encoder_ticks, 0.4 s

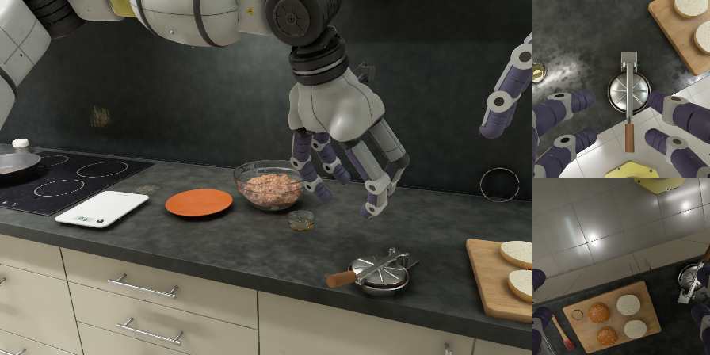R joints 140 15 -126 61 -40 100 113, 749 -215 379, 0 0 -100, -20 98 0, 202, tips 29 -117 235, 29 116 235, -29 116 235, -29 -116 235. L joints 134 24 -113 101 -74 73 -19, 729 118 213, 41 0 -91, 0 -100 0, 70, tips 30 48 235, 29 -48 234, -29 -48 235, -29 48 234. Torso joints 518. Camera 167 -294 487, 61 72 -34, 76 -65 -2
3646,2216,617,2740,1592,3186,3333,202,29,-117,235,29,116,235,-29,116,235,-29,-116,235,3578,2326,768,3199,1206,2884,1831,70,30,48,235,29,-48,234,-29,-48,235,-29,48,234,518

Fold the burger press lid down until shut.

done
